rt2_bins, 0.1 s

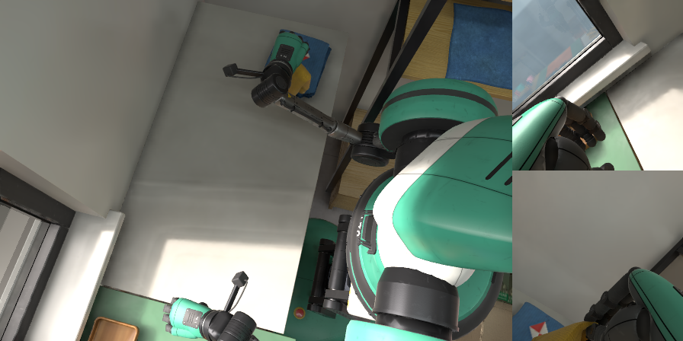R 323 -438 299, -6 -48 -87, -8 -87 49, 0, tips 13 37 124, 21 49 125, 4 50 127, -12 47 122, -27 49 109. L 405 215 161, 13 0 -99, -99 1 -13, 28, tips 15 -25 124, 21 -68 126, 4 -68 125, -12 -69 122, -27 -70 110. Base. Camera 247 195 1199, 8 -32 -94, -97 -24 0

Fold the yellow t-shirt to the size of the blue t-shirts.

0 128 128 128 128 128 128 255 128 128 128 128 128 128 128 128 128 128 128 128 128 128 128 128 128 128 128 128 128 181 128 128 128 128 128 128 128 128 128 128 128 128 128 128 128 128 128 128
